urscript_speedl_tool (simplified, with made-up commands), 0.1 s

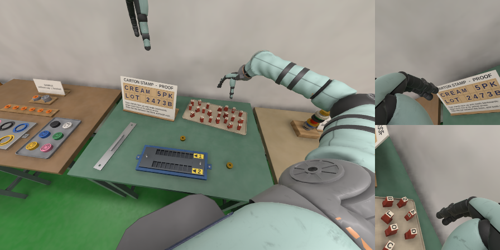R 201 375 534, -14 99 -8, -42 2 91, 81, tips 13 -10 103, 20 89 104, 5 90 105. L -103 101 346, 0 100 0, 39 0 -92, 81, tips 13 10 103, 20 -89 104, 5 -89 105. Base. Head -23 47. Camera 572, 2 77 63, 100 -3 0

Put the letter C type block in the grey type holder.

right: speedl(in_tool([0.028, 0.077, 0.126, 0.04, -0.27, -0.27]), a=5)
right: rq_move(0)
right: set_thumb([0.000, 0.000, 0.000])
right: set_index([0.000, 0.000, 0.000])
right: set_middle([0.000, 0.000, 0.000])
left: speedl(in_tool([0.000, 0.000, 0.000, 0.00, 0.00, 0.00]), a=5)
left: rq_move(0)
left: set_thumb([0.000, 0.000, 0.000])
left: set_index([0.000, 0.000, 0.000])
left: set_middle([0.000, 0.000, 0.000])
set_base([0.000, 0.000, 0.00])
set_head([0.00, 0.00])
